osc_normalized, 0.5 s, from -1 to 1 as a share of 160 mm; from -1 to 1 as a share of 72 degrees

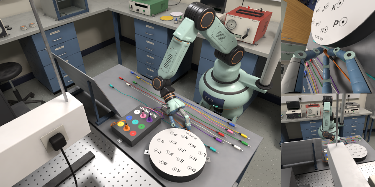R 459 75 28, 26 82 -51, -15 -48 -86, 14, tips 0 -23 147, 10 1 143, -12 1 144. Base. Camera 1043 399 766, -53 -57 -63, -70 71 -4

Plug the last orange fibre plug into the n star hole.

[0.001, -0.040, 0.316, -0.311, -0.092, 0.159, 1.00, 0.000, 0.000, 0.000, 0.000, 0.000, 0.000, 0.000, 0.000, 0.000, 0.000, 0.000, 0.000]
